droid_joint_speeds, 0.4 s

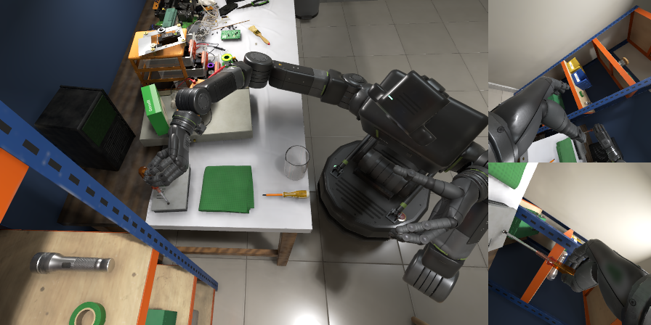R joints -39 128 91 67 115 -34 -107, 838 -341 948, 97 -17 -18, 15 98 -10, 15, tips 15 30 124, 20 60 125, 4 60 124, -12 59 121, -28 57 110. L joints 109 9 -11 136 27 -116 121, 530 98 1047, 57 -82 5, -82 -57 8, 96, tips 15 12 123, 21 -106 124, 4 -106 125, -13 -107 122, -28 -104 102. Torso joints 5. Camera 847 72 1530, -30 -42 -86, -74 67 -7

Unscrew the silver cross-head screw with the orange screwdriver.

[-0.17, 0.40, 0.51, -1.17, 0.75, -1.21, -1.29, 1.00, 0.000, 0.000, 0.000, 0.000, 0.000, 0.000, 0.000, 0.000, 0.000, 0.000, 0.000, 0.000, 0.000, 0.000, 0.000, 0.00, 0.00, 0.00, 0.00, 0.00, 0.00, 0.00, 0.00, 0.000, 0.000, 0.000, 0.000, 0.000, 0.000, 0.000, 0.000, 0.000, 0.000, 0.000, 0.000, 0.000, 0.000, 0.000, 0.000]
